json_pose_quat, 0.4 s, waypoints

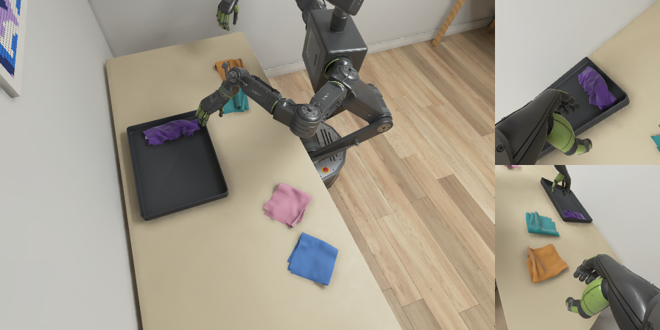R 430 -289 950, -1 1 -100, 71 71 0, 41, tips 15 19 124, 21 75 125, 4 75 125, -12 76 122, -28 78 109. L 565 234 898, 5 0 -100, -98 -20 -5, 64, tips 15 -7 125, 21 -86 125, 4 -87 125, -13 -87 122, -27 -89 109. Base. Camera 527 1051 1835, -7 -52 -85, -99 13 0
{"right": {"position": [0.430, -0.289, 0.950], "rotation": [0.004, -0.384, -0.923, -0.002], "gripper": 0.041, "thumb": [0.015, 0.019, 0.124], "index": [0.021, 0.075, 0.125], "middle": [0.004, 0.075, 0.125], "ring": [-0.012, 0.076, 0.122], "little": [-0.028, 0.078, 0.109]}, "left": {"position": [0.565, 0.234, 0.898], "rotation": [0.015, -0.773, 0.634, -0.022], "gripper": 0.064, "thumb": [0.015, -0.007, 0.125], "index": [0.021, -0.086, 0.125], "middle": [0.004, -0.087, 0.125], "ring": [-0.013, -0.087, 0.122], "little": [-0.027, -0.089, 0.109]}, "base": [0.000, 0.000, 0.000]}

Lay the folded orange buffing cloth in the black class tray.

{"right": {"position": [0.431, -0.290, 0.949], "rotation": [0.005, -0.383, -0.924, -0.001]}, "left": {"position": [0.564, 0.232, 0.899], "rotation": [0.016, -0.778, 0.628, -0.021], "gripper": 0.063, "index": [0.021, -0.087, 0.126], "ring": [-0.012, -0.086, 0.122]}, "base": [-0.077, -0.093, 0.078]}
